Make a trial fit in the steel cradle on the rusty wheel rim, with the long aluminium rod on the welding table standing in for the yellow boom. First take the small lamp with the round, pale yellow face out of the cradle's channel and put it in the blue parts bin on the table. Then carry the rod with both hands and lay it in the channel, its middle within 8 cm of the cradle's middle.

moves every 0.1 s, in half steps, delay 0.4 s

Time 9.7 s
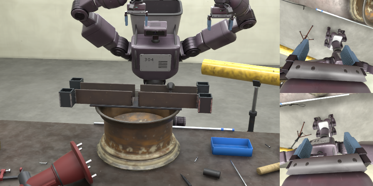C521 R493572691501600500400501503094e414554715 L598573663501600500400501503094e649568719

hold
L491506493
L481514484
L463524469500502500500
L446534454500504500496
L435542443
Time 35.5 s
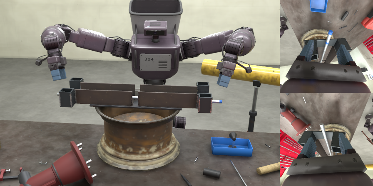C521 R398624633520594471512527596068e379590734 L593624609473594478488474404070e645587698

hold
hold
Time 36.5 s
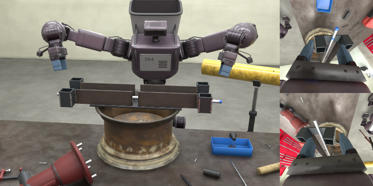C521 R398619641521594472512526596071e377590739 L596618616472594478488474404070e648585703

hold
hold
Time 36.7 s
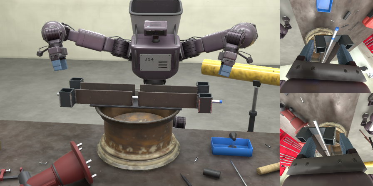C521 R398619641521594472512526596071e377590739 L596619616472594478488474404070e648585703

done
